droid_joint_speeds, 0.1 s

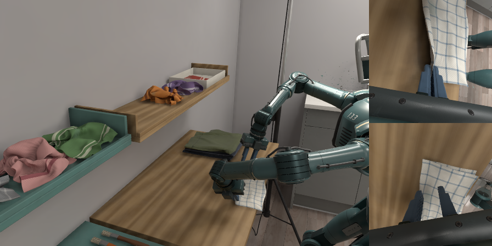R joints 107 18 -118 97 92 -56 -44, 492 -28 887, 22 12 -97, -82 -51 -25, 30. L joints 91 46 -118 80 -42 59 -75, 482 191 825, -17 -57 -80, -98 0 21, 3. Torso joints 354. Base. Camera 242 1232 1509, 38 -86 -33, -91 -41 1

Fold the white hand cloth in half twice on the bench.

[0.14, -0.10, -0.08, 0.29, -0.41, 0.00, -0.05, 0.71, 0.00, 0.01, 0.00, 0.00, 0.00, 0.00, 0.00, 1.00, 0.000, 0.000, 0.000, 0.00]
